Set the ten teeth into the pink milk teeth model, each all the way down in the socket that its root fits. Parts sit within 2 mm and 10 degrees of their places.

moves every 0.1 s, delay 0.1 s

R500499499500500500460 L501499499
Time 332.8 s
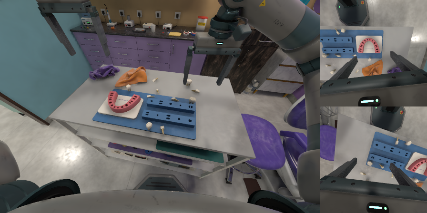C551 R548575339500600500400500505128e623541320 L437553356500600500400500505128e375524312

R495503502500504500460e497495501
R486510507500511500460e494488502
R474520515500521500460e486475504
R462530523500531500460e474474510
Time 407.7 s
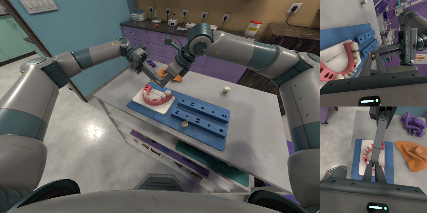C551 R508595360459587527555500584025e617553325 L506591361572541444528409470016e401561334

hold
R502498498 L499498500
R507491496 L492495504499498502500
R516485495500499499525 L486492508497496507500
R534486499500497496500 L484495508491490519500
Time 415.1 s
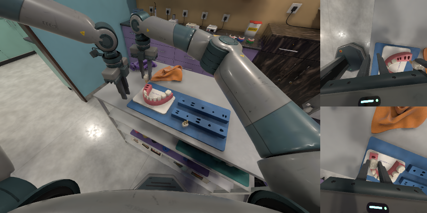C551 R485602386499600500595501470032e554546337 L462603348501600500522499597025e394497311

hold
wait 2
R502499498
R503499498 L502498499
hold
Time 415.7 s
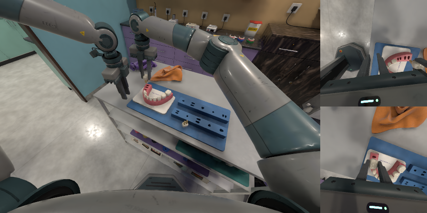C551 R485602386499600500595501470032e555546337 L462603348501600500522499597025e394498311

hold
hold
R501509498498499498500
R500519498496498497500
R500526498
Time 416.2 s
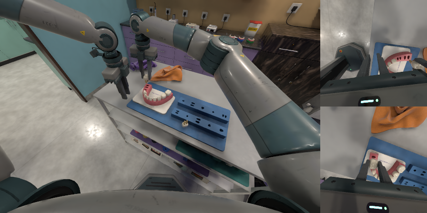C551 R485604386500600499596499471032e553547337 L462603348501600500522499597025e394497311

R500526498498499498500
R501523498
R501520498500500500500
R502516499
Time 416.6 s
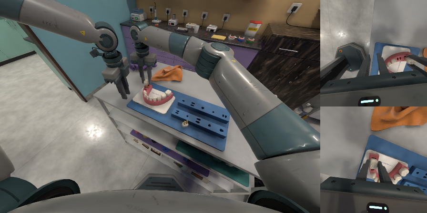C551 R485613385503600496596496472032e551552337 L462603348501600500522499597025e394497311

R501512499
R501506498
hold
R501500498
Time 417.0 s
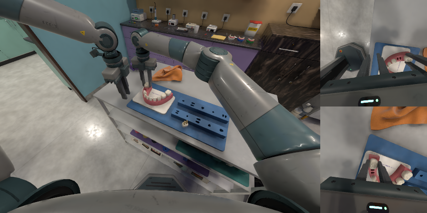C551 R485617386503600496596496472032e552554337 L462603348501600500522499597025e394497311

hold
hold
R501500498499500500514
R501500498499500500509
hold
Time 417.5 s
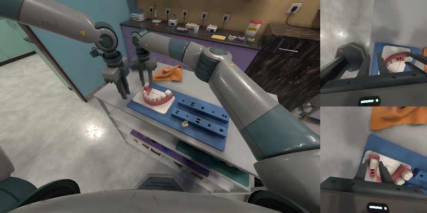C551 R485618385503600496596496472045e551554337 L462603348501600500522499597025e394497311

hold
R501494499
R501487499
R501478499
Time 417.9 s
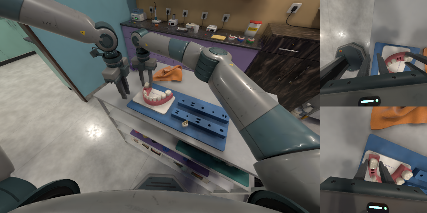C551 R485616385503600495596496472041e551553337 L462603348501600500522499597025e394497311

R501471498
R501471498
R501476498
R501484499
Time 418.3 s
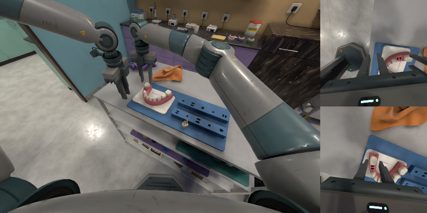C551 R485607385502600496596496472041e551548337 L462603348501600500522499597025e394497311

hold
hold
hold
hold
B498499492
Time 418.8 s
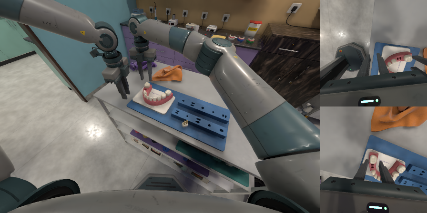C551 R485605385503600495596496472041e550547337 L462603348501600500522499597025e394497311

B495498478
B491496463
B488495450
B486494440
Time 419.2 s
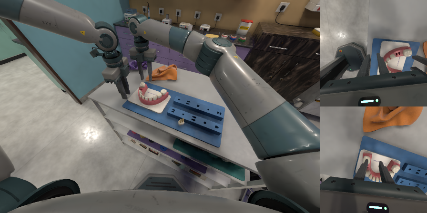C551 R485605385503600495596496472041e555547335 L462603348502600500522499597025e397497312

R502498498 B484493433
B483493430
B484494431
B485494436
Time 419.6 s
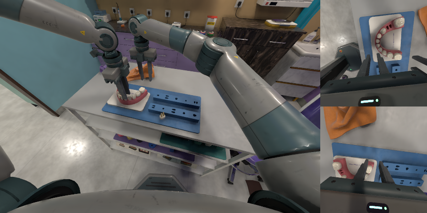C551 R485605385503600495596496472041e551547337 L462603348501600500522499597025e394497311

B487494445
B490496457
R500499499 B494497471
B497498486
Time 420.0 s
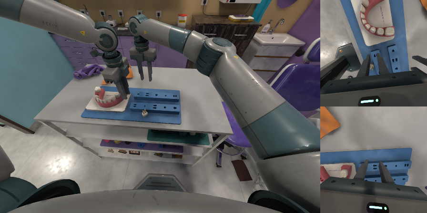C551 R484605386502600495596497472041e551547337 L461603348501600500522499597025e394497312

hold
hold
hold
hold
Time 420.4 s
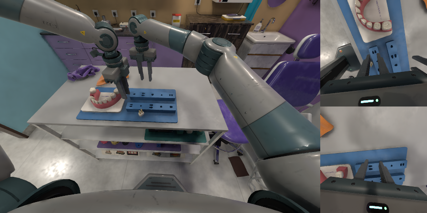C551 R485605386502600495596496472041e550547337 L462603348501600500522499597025e394497311

hold
hold
hold
L490499498e487511499
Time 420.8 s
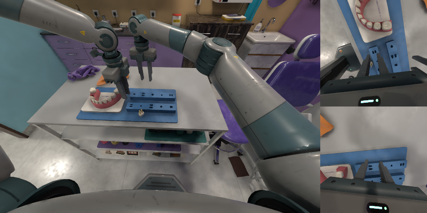C551 R485605386503600495596496472041e550547337 L462603348501600500522499597025e394497311

R501499497500499500488 L479499497e472521495
R500500489502494502500 L466499495500501500500e458532489
R498502480505487505500 L459499495e453537485
R497503468508480508500 L464499496e460535487
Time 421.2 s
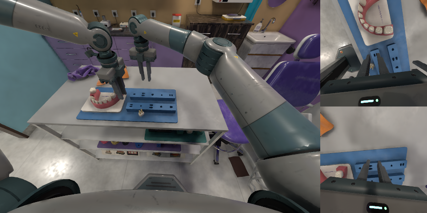C551 R484605384502600497597498476029e555547337 L454603347501600500523499597025e381506307

R497504458510474510500 L474499497e473525490
R497504450512469511500 L486499497
R496505445515465511500 L494499498
R494505440518462510500 L498499498500500501500
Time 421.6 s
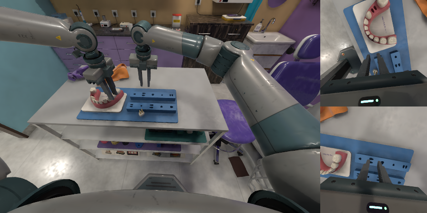C551 R483607370489599509599510508029e573552338 L445603347502600500523499597025e374512304

R493506436521461508500
R493505437522462507500
R493504442521465505500
R495503452518472504500
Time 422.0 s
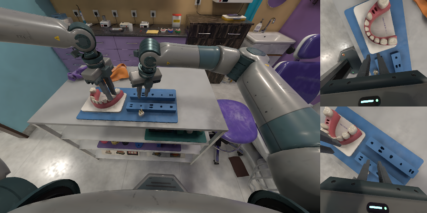C551 R480609349472593526584510554029e584555337 L444603347501600500523499597025e373512304

R496502465513480502500
R498501477508487501500
hold
R500500495
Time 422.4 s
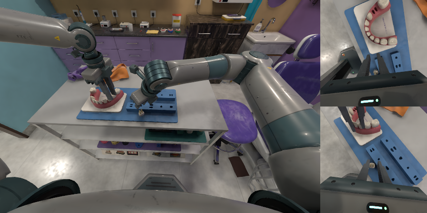C551 R479610338463587532568502573029e585557336 L444603347501600500523499597025e373512304

hold
hold
L501499499
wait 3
L502499500
hold
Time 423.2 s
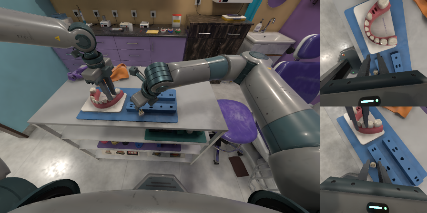C551 R479610337463587532568502574029e585557336 L444603347501600500523499597025e374512304

hold
hold
R501501498502500500500
R502503498503500499500
R502508498
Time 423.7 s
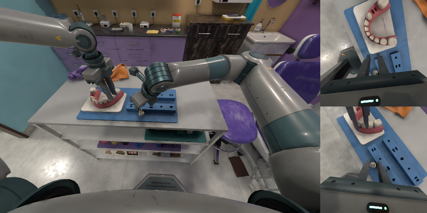C551 R479611337463587533568501574029e585557336 L444603347501600500523500597025e374512304

R501512499
R501515499
R501515499
R501514499
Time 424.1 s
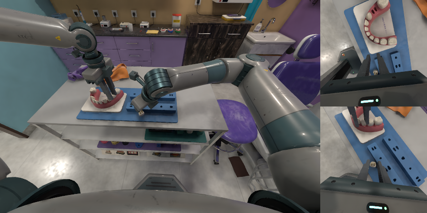C551 R479615337464587534568499574029e585561336 L444603347501600500523499597025e374512304

R501513499
R501513499
R501512499
R501508499
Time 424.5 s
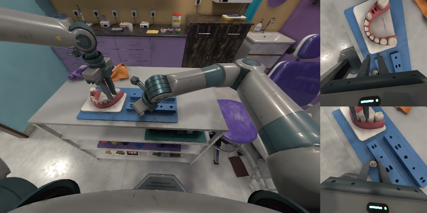C551 R479620337464587534568499574029e585565336 L444603347501600500523499597025e374512304

hold
hold
hold
R501499499500500500471
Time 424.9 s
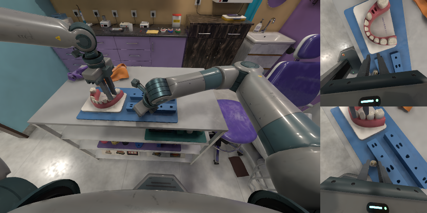C551 R479622337464587534568499574029e585566336 L444603347501600500523499597025e374512304

hold
hold
hold
R501497499
R501488499500501501500e503490501
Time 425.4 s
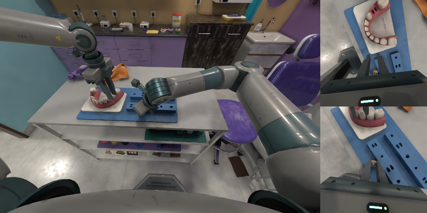C551 R479622337464587534568499574018e585565336 L444603347501600500523499597025e374512304

R502476500499503503500 L502498499500501499516
R506464504493511510500 L507496501500507494500
R512458508485521518500 L514493504501513487500
R517461512478530526500 L524491508503522478500
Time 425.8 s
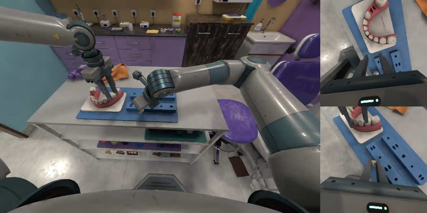C551 R480612338460586533573507568018e587561336 L446601348505600500528499596041e373512304

R520468515473534530500e553528480 L532487511505530471500
R520476516469535531500 L537484513509535465500
R520481517467535530500 L539481514514536462500
R520485516466533528500 L539480515519534460500
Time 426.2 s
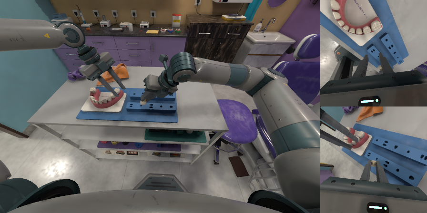C551 R487602344441577524581556518018e608573328 L458597352544590498559473576041e362528300

R520486516465531527500 L538478515522532460500
R519486515464528526500 L537478515525528461500
R519487515463526524500e529528474 L537477514528525461500
R520487515462525523500e525523476 L537478514530521461500
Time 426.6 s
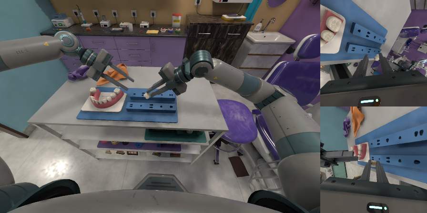C551 R493597349427566518560574469018e618582321 L470591357576565496560433544041e359542299

R520486515461523522500 L539478514532517461500
R520486515460522522500 L541481512530513464500
R520485515457521522500 L547490507521507475500
R521485515454519522500 L549499502511503486500e523528524
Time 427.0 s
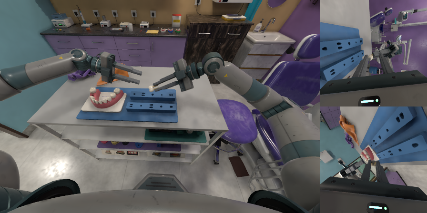C551 R500592355414550511521554418018e627592310 L485584362597526495526403502041e361565303

R520486514456516520500 L544504498
R518487513461513517500 L532504497
R513490509471509512500 L517503498
R508493506480505508500 L507501498
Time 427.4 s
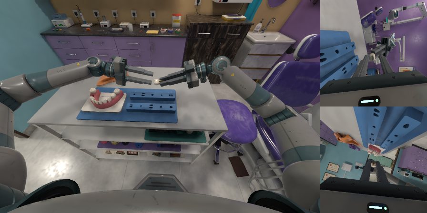C551 R506589360406534506498510401018e630597305 L497586362598521495521402498041e366569309

R504496502490503505500
hold
hold
R501499499500500500500
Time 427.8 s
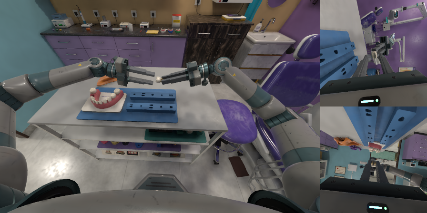C551 R507588361405530505495501400018e630598304 L498586362598521495521402498041e367569309

hold
L502499499
L511502498501501502500
L519504497501502504500
L522504497
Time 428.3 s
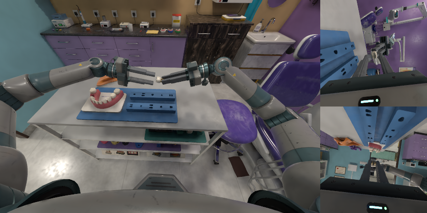C551 R508588361405531505495501400018e631598304 L500587361597522494522402498041e369568311

L518503498
L510502498
L504500498500500500460
hold
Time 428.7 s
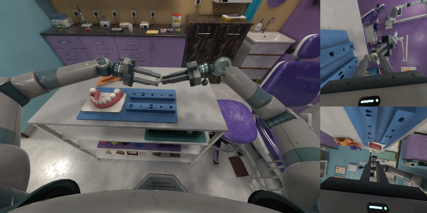C551 R508588361405531505495501400018e630598304 L505588361597524493524403497041e371568314

hold
R500498499
R500498499500500500516
hold
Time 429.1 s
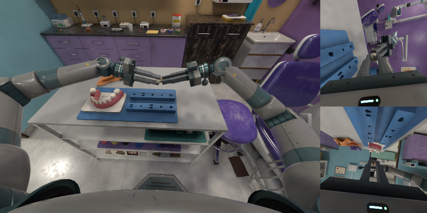C551 R508588361405531505495501400018e630598304 L505588361597524493524403497025e371568314

hold
hold
R502499499 L498498499
R510496498 L487496500502500501500
R518493498 L473496500507502503500
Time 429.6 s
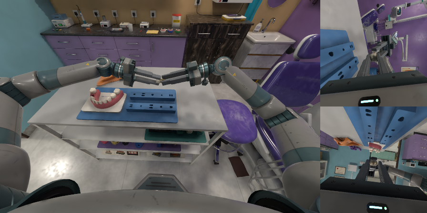C551 R508588361405531505495501400034e631598304 L504588361597524493524403497025e371567313

R521492497 L455499500521506509500
R518493497 L442503500534512515500
R511496498 L434508501544518520500
L433512501548524522500e484477483
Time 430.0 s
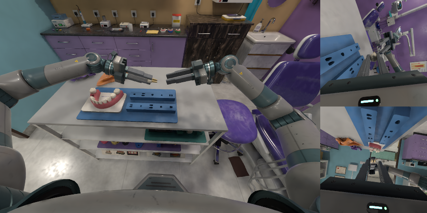C551 R514586360405531505495501400034e635596301 L489588361593537494533411469025e363562306

L433513502549529524500
L434513501547533524500
L435513501545536525500
L435512501542540525500
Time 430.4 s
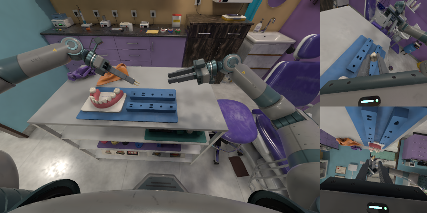C551 R515585361405531505495501400034e635596301 L468592362579561494533449421025e359556301

L435512501538543526500
L434512501534546526500e499487498
L434511501530548526500
L433510501526551526500
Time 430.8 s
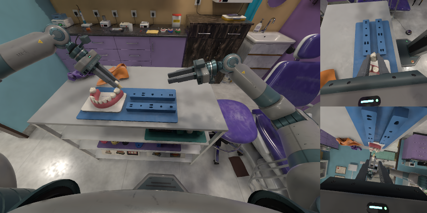C551 R515585361405531505495501400034e635596301 L442597363551586496487504401025e357552298

L433509500522553526500
L435508501518553526500
L440507501513550525500
L447506500509545523500e501495501
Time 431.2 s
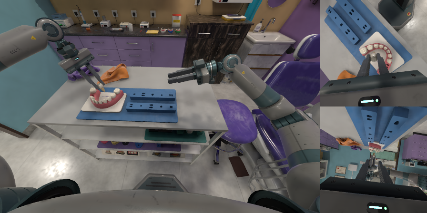C551 R515585361405531505495501400034e635596301 L419601364522598498429515431025e356550296

L460504500505534518500e501494501
L473502500502524512500
R501499499 L486501499500513507500
hold
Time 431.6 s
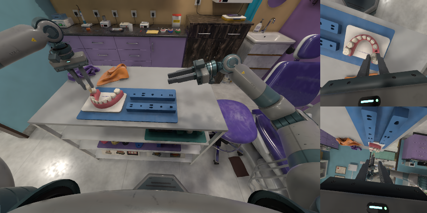C551 R515585361405531505495501400034e635596301 L406602364502600500406502465025e356549296

hold
hold
L501500499501500500500
L501508499502501501500
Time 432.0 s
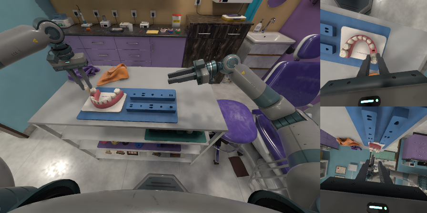C551 R515585361405531505495501400034e635596301 L405603364500600499405499468025e356549296

L501518498
L500524497
L500525498501500501500
L500522499
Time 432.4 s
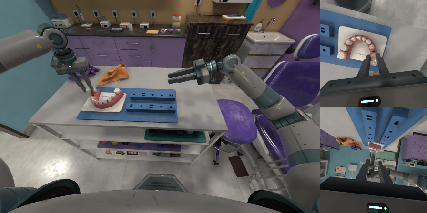C551 R515585361405531505495501400034e635596301 L405609364499600501405499469025e355552295

L501519499501500500500
L500516499
L500512498
L499507498
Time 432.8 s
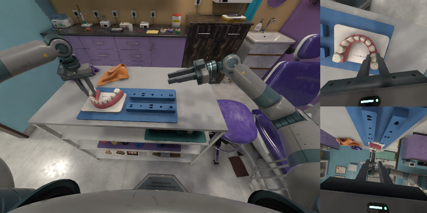C551 R515585361405531505495501400034e635596301 L405616364499600502405500469025e354554294

hold
hold
hold
L500499499500500500500
hold
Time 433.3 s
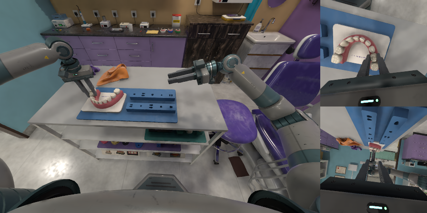C551 R515585361405531505495501400034e635596301 L405617364499600502405500469025e354554294

hold
hold
L500499499500500500500
hold
hold
